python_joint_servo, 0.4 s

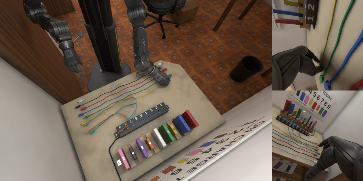R joints 7 10 -51 113 -8 -60 35, 407 80 142, 18 24 -95, 88 39 26, 60, tips 13 -11 103, 13 88 104, 5 36 63, -9 33 56, -18 33 50. L joints -10 16 13 87 -37 -67 29, 328 520 11, -42 52 -74, -77 -64 -1, 2, tips 12 -30 104, 12 -54 106, 6 -37 58, -8 -34 53, -17 -33 47. Torso joints 936. Base. Camera 763 405 759, -42 -6 -90, -16 99 1
right.servo_j([0.125, 0.168, -0.891, 1.967, -0.147, -1.055, 0.613])
right.gripper.move(0.060)
right.move_thumb(0.013, -0.011, 0.103)
right.move_index(0.013, 0.088, 0.104)
right.move_middle(0.005, 0.036, 0.063)
right.move_ring(-0.009, 0.033, 0.056)
right.move_little(-0.018, 0.033, 0.050)
left.servo_j([-0.176, 0.279, 0.221, 1.524, -0.647, -1.169, 0.500])
left.gripper.move(0.002)
left.move_thumb(0.012, -0.030, 0.104)
left.move_index(0.012, -0.054, 0.106)
left.move_middle(0.006, -0.037, 0.058)
left.move_ring(-0.008, -0.034, 0.053)
left.move_little(-0.017, -0.033, 0.047)
torso.move(0.936)
base.move(0.000, 0.000, 0.000)

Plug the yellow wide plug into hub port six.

right.servo_j([0.124, 0.169, -0.891, 1.969, -0.148, -1.056, 0.613])
right.move_thumb(0.013, -0.010, 0.103)
right.move_index(0.013, 0.089, 0.104)
right.move_middle(0.006, 0.037, 0.063)
right.move_ring(-0.009, 0.034, 0.056)
left.servo_j([-0.195, 0.283, 0.236, 1.602, -0.611, -1.216, 0.446])
left.gripper.move(0.000)
left.move_thumb(0.013, -0.038, 0.102)
left.move_index(0.015, -0.041, 0.103)
left.move_middle(0.006, -0.037, 0.055)
left.move_ring(-0.008, -0.034, 0.050)
left.move_little(-0.018, -0.033, 0.044)
